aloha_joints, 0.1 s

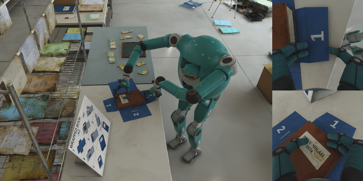R joints 36 66 -36 100 63 -32 101, 573 -276 44, 65 40 -64, 46 -88 -9, 46, tips 0 -32 130, 12 31 131, -12 31 131. L joints 85 18 -83 95 -111 59 -111, 355 -160 13, 0 -38 -93, -89 41 -17, 49, tips 0 35 130, 12 -31 130, -12 -31 131. Torso joints 460. Base. Camera 1323 889 1277, -47 -61 -64, -79 62 -1
[1.491, 0.322, -1.445, 1.651, -1.936, 1.029, -1.934, 0.39, 0.000, 0.035, 0.130, 0.012, -0.031, 0.130, -0.012, -0.031, 0.131, 0.632, 1.147, -0.622, 1.745, 1.095, -0.557, 1.755, 0.36, 0.000, -0.032, 0.130, 0.012, 0.031, 0.131, -0.012, 0.031, 0.131, 0.460, 0.000, 0.000, 0.000]

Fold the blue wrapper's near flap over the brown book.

[1.510, 0.352, -1.430, 1.683, -1.919, 0.995, -2.045, 0.37, 0.000, 0.031, 0.129, 0.012, -0.031, 0.131, -0.012, -0.031, 0.131, 0.631, 1.144, -0.626, 1.736, 1.108, -0.553, 1.746, 0.37, 0.000, -0.032, 0.130, 0.012, 0.032, 0.131, -0.012, 0.035, 0.133, 0.460, 0.000, 0.000, 0.000]
